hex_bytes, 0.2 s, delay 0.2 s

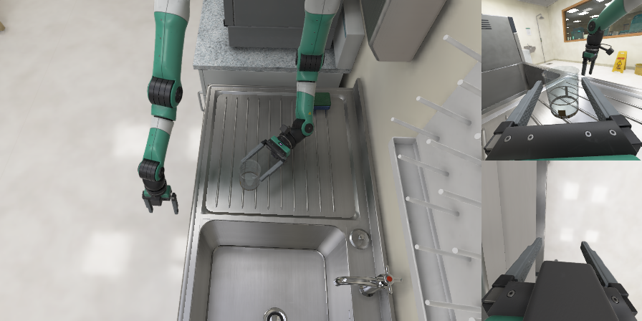R -303 1147 412, -5 98 -17, -100 -4 6, 80. L 21 1027 514, -74 4 -67, -67 1 75, 80. Base. Camera 2000, -2 88 47, 100 2 0

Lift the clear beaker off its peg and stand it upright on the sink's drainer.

80080080080080080000086380079B800800800000800800800
